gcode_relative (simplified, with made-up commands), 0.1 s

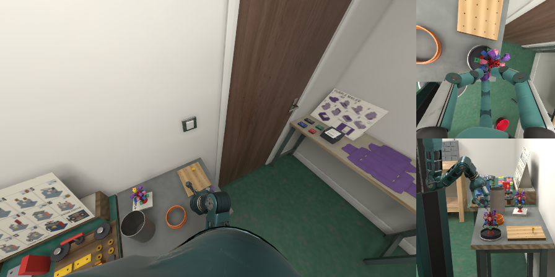R 339 123 179, 44 4 -90, 45 -88 18, 16, tips 0 -13 153, 17 10 152, -14 8 153. Base. Head 20 47. Camera 105 27 880, 64 23 -73, 34 -94 0

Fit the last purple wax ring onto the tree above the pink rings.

G91 G1 X1.0 Y-1.6 Z-1.2 A-0.4 B-0.5 C0.3 S1.9
